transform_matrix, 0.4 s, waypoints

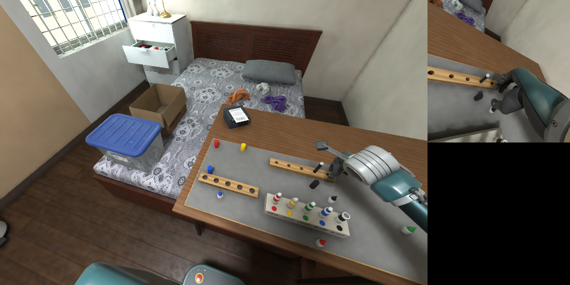R 543 -293 937, 3 -2 -100, 91 -41 3, 22, tips 15 29 125, 23 65 125, 6 65 125, -9 40 66, -22 39 60. Base. Camera 128 19 1446, 63 20 -75, 31 -95 0
matrix: 0.408 0.913 0.029 0.543 0.913 -0.407 -0.018 -0.293 -0.004 0.034 -0.999 0.937; gripper: 0.022; thumb: 0.015 0.029 0.125; index: 0.023 0.065 0.125; middle: 0.006 0.065 0.125; ring: -0.009 0.040 0.066; little: -0.022 0.039 0.060
base: 0.000 0.000 0.000

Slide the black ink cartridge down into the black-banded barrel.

matrix: 0.414 0.908 0.063 0.625 0.910 -0.413 -0.031 -0.291 -0.002 0.070 -0.998 0.913; thumb: 0.015 0.028 0.125; ring: -0.009 0.040 0.065; little: -0.021 0.039 0.060
